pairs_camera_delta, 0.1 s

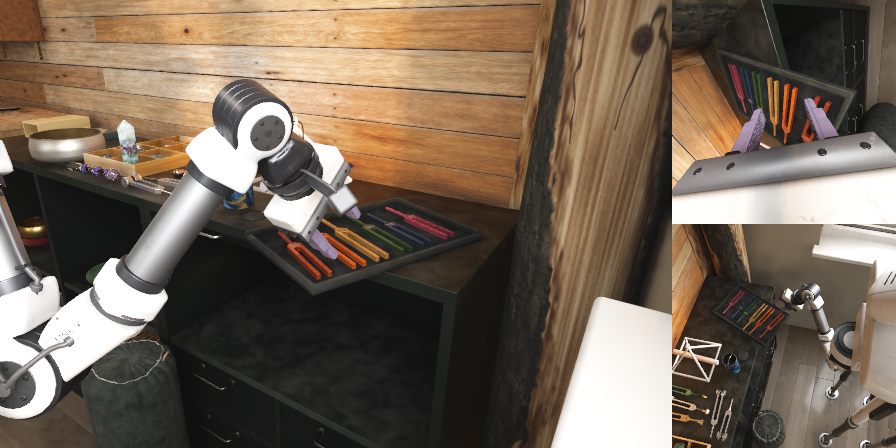R 5 9 639, 40 51 76, -48 82 -31, 56. Camera 1118, 1 -93 -37

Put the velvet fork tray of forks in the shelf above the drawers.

position x=+6 y=+5 z=-9 rotation rx=+4.5 ry=-2.1 rz=-4.1
